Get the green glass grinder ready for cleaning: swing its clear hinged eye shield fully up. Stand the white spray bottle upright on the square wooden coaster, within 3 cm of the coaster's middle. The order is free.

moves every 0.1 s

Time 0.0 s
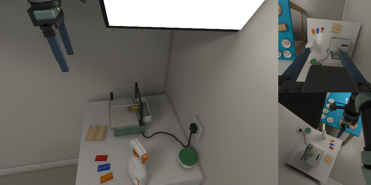C540 R451558353504600505483496599080e402507407

R500500500500500500460
R501504503500500499460
R503509508500500497460
R506518515501500495460
R509526522501500492460
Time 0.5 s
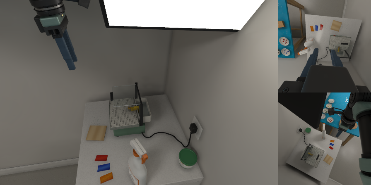C540 R453564358509599506483496598027e399510409

R511533528501500489466e475522516
R512538532501500488500e469525517
R511541534502500487500
R509542534502500487500
R507542532502501486500
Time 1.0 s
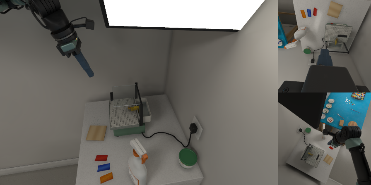C540 R459586376532594508483497598000e383526418

R505542532502501486500
R501543531502500486500
R498543529502500486500
R495543528502500485500
R492544527502500485500
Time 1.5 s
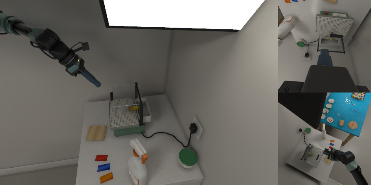C540 R458610392557582511483499598000e357547417

R489543525502500486500
R487543524502500486500
R490540520502500487500
R496535516502500490500
R502527511501500494500
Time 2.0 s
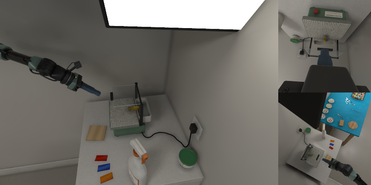C540 R454632403574567513483500598000e336565403

R507518506
R507510503
R504503501500500500500
hold
hold
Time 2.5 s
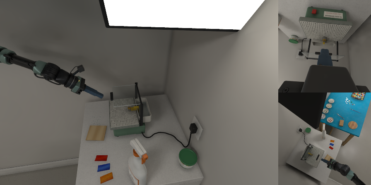C540 R456636404574566513483500599000e338569402

R501500500
R506505501
R512510502
R518514501
R521516502e520517499
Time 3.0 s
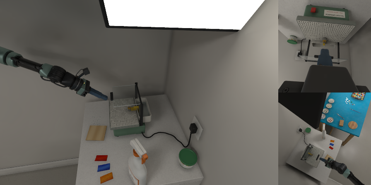C540 R462640404574566513483500599000e343572403

R521508502
R520496502
R515481502500500501500
R511467502
R511463502500500501500e508480514
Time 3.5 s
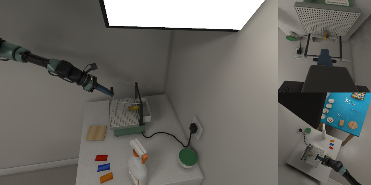C540 R470634405574567513483500599000e352570407

R513464502
R516465502500500501500
R519467503500500501500
R523471504500500501500
R526474505500500501500
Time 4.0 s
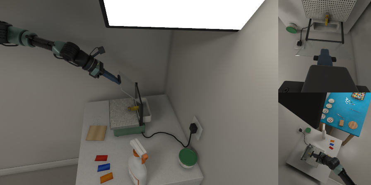C540 R481614407572569513483500599000e361559415

R529478505500500501500
R530482506499500501500
R528488505500500501500
R524492504
R519496504500500500500
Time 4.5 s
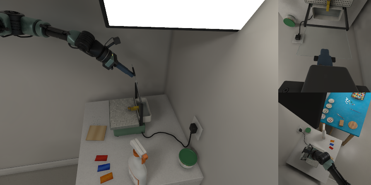C540 R496607410570570512483500599000e377551417

R516498503
R514499502500500501500
R512499502
R511499502
R509500502
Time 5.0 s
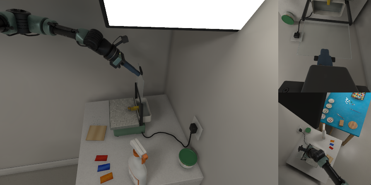C540 R503606411570571512483500599000e385549417

R505500501
hold
hold
hold
R495500499500500500540
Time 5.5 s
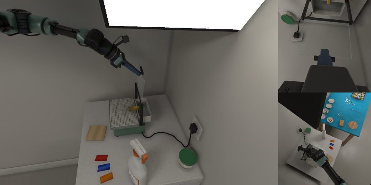C540 R503606411569571512483500599000e386549416

R487498498500500500540
R477497497500500500540
R472495495500500500540e474504502
R476495496500500500537e477503501
R484497497499499499500e484502500
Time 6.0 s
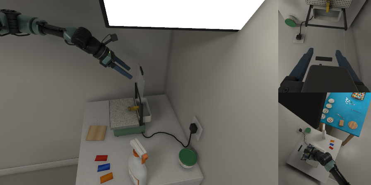C540 R491604409570571512483500598069e375550418

R492500499492492499500
R498500500483483498500
R501500500476476496500
R500500500471470495500
R500500500469468495500
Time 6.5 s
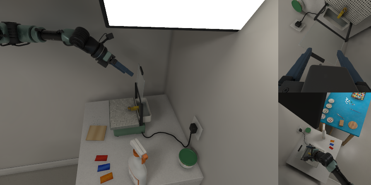C540 R490604409569571512451534581070e372560415

R500500500468468494500
R500501500468468494500
R500500500468468495500
R500500500468467495500
R501500500469467495500
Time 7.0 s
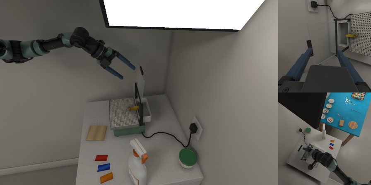C540 R490604409570571512429570498070e372576407

R501500500469468495500
R500501499470470495500
R501502492479482497500
R502502484489496499500
R503504475491503500500
